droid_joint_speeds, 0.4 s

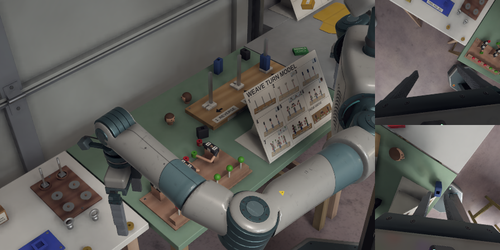R joints 72 139 -121 137 -99 49 97, 45 -509 102, 5 20 -98, -97 25 0, 41. L joints 101 55 -84 87 -85 105 -148, 628 427 380, 0 0 -100, 0 -100 0, 128. Torso joints 781. Base. Camera 304 1227 1357, 16 -74 -65, -98 -17 -5

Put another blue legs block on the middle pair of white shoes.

[-0.04, -0.17, -0.21, -0.07, -0.18, -0.24, 0.16, 0.68, 0.00, 0.00, 0.00, -0.01, 0.00, 0.01, 0.00, 0.00, -0.003, 0.000, 0.000, 0.000]
